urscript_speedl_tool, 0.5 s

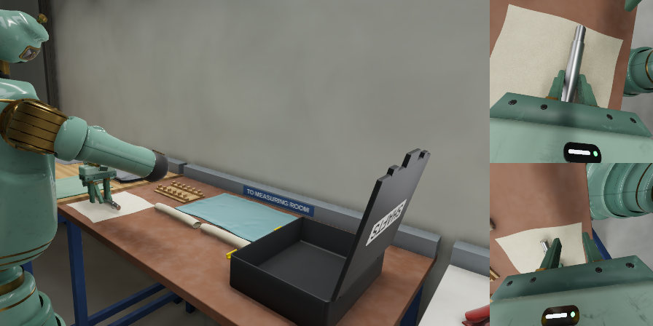R -493 422 1110, 0 100 -1, -64 -1 -76, 41. L -529 478 1241, 43 83 -37, -65 0 -76, 26. Base. Camera 509, 1 24 97, 100 -4 0

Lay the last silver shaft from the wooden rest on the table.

speedl(in_tool([0.000, 0.000, 0.000, 0.00, 0.00, 0.00]), a=5) # right
rq_move(161) # right
speedl(in_tool([-0.005, 0.004, 0.004, 0.00, 0.01, 0.00]), a=5) # left
rq_move(219) # left
set_base([0.000, 0.000, 0.000])
